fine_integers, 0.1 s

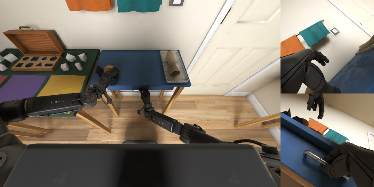R 524 -1 725, 94 31 -16, 15 5 99, 0, tips 14 38 103, 20 44 106, 4 34 100, -8 33 51, -18 33 46. L 500 142 891, 69 -33 -64, -58 28 -76, 66, tips 12 0 104, 20 -78 106, 5 -79 105, -8 -34 55, -18 -32 50. Base. Head 0 58. Camera 125 1 1313, 53 0 -85, 0 -100 0
52450,-142,72485,11351,15741,13426,0,1388,3830,10254,2024,4400,10563,431,3400,10014,-796,3333,5055,-1762,3301,4579,50024,14156,89086,-13380,21142,-9841,6577,1246,-22,10418,2007,-7844,10555,537,-7874,10537,-808,-3370,5538,-1751,-3247,4969,0,0,0,18,10126

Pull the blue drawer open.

51498,-117,72692,11323,15733,13435,0,1950,7262,7684,1311,1949,9182,346,2449,9301,-800,3341,4940,-1749,3349,4474,49940,14142,89119,-13361,21138,-9833,6587,1250,-11,10415,1939,-7929,10509,534,-7894,10498,-816,-3408,5516,-1730,-3247,4983,7,-5,-1,27,10123
